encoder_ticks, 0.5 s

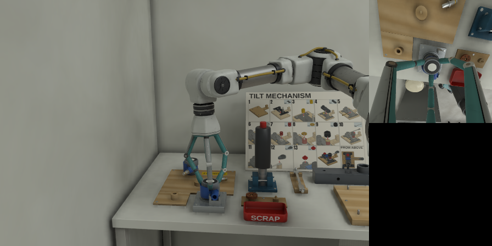R joints 118 55 -104 116 101 -87 -122, 565 -242 849, -5 0 -100, -100 -4 5, 41, tips 0 -22 197, 25 17 199, -24 16 199. Torso joints 213. Base. Camera 64 679 1277, 52 -82 -23, -85 -52 -3
3390,2669,863,3371,3201,1056,656,41,0,-22,197,25,17,199,-24,16,199,213,0,0,2048

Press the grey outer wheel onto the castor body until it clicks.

3385,2669,861,3371,3197,1059,656,39,0,-24,197,26,17,199,-25,17,199,213,0,0,2048
